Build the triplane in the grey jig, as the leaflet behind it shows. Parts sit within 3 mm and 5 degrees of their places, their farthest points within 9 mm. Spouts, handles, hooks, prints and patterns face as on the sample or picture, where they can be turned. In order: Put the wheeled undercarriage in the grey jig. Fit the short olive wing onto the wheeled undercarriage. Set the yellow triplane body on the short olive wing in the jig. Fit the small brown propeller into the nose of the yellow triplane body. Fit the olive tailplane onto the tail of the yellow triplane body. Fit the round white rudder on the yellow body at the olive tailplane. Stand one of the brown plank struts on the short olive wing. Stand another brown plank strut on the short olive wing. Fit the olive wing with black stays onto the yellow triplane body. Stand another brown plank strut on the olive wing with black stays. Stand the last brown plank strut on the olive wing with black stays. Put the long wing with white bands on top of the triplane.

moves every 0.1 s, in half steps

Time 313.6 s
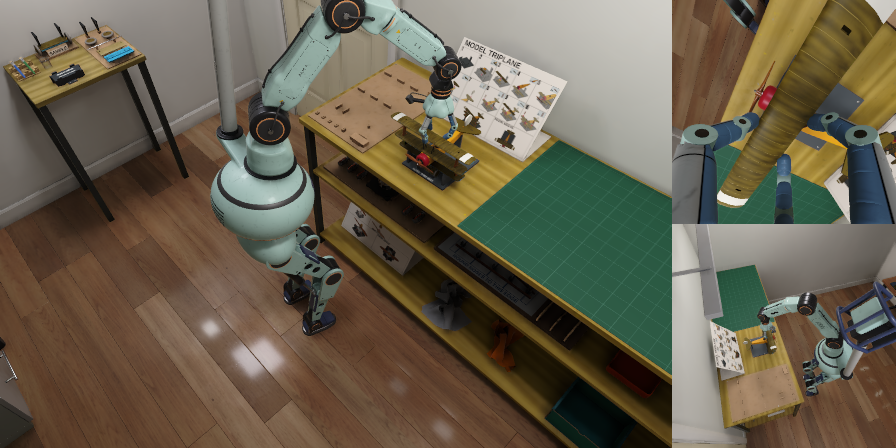C550 R567760561498600498574503567060t500460647i532519647m468519646e496650552

hold
hold
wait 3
R500504500500498500500
R500508500498498499500
R500512500
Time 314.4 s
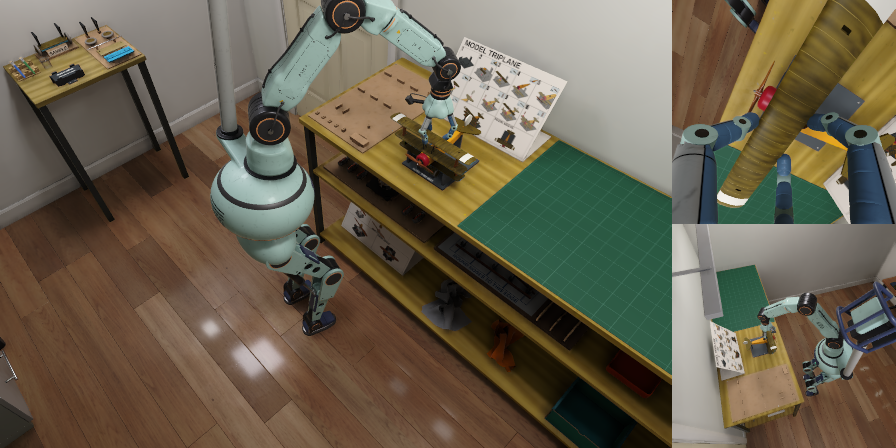C550 R567761561499600497573503568060t500460647i532519647m468519646e497650553

R498512499
R498514499
R500512500
R500508500
hold
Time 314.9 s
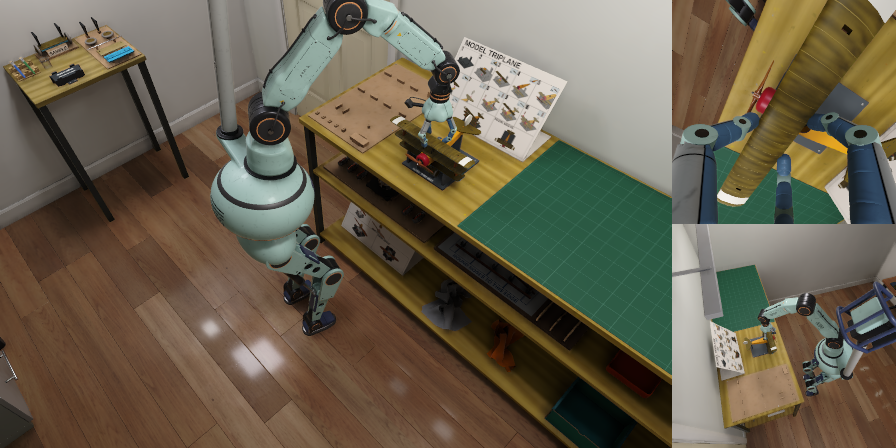C550 R567764561499600497573503568060t500460647i532519646m468519646e498651553

hold
hold
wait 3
Rt500502500i500498500m501499500
Rt500499500i499500500m501500500
Rt500498500i502501500m498501500
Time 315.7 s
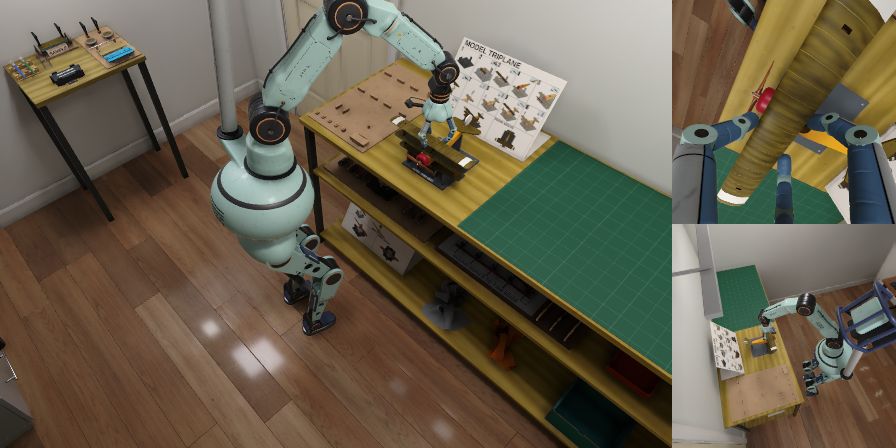C550 R567764561499600497573503568061t500459647i532520647m468519647e498651553

Rt500496500i504502500m496502500
Rt500494500i508504500m492504500
Rt500497500i506503500m494503500
hold
Ri501500500
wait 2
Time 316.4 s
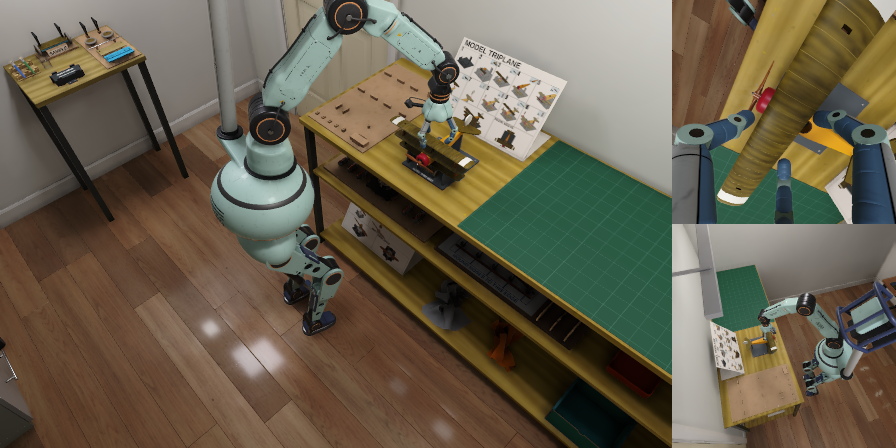C550 R567764561499600497573503568075t500454647i539523647m461523647e498651553

R500488500
R500478500
R500476500
R498478499t500506500i495497500m505497500
R496486495503500499500t500512500i490494500m510494500
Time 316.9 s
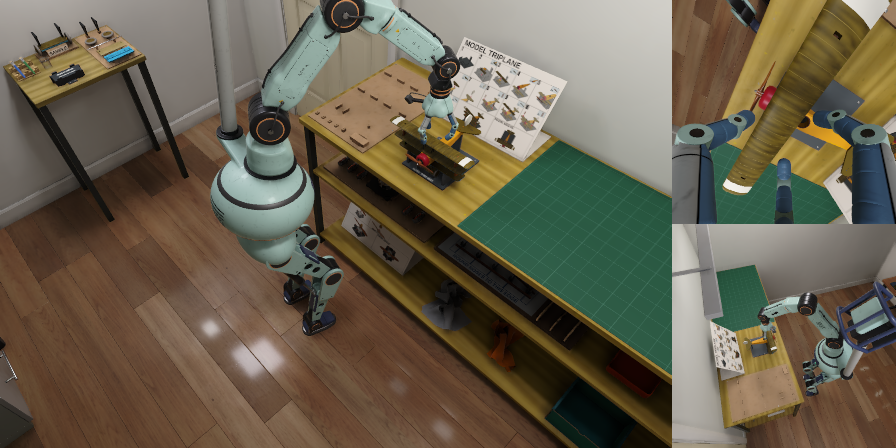C550 R567760561499600497573503568072t500456647i538522647m462522647e496649552

R495496493504500497500t500512500i490494500m510494500
R493500492504500497500t500513500i490494500m510494500
R494500495504500497500t500513500i490494500m511494500
R496500495t500512500i490494500m511494500
Rt500506500i495497500m505497500
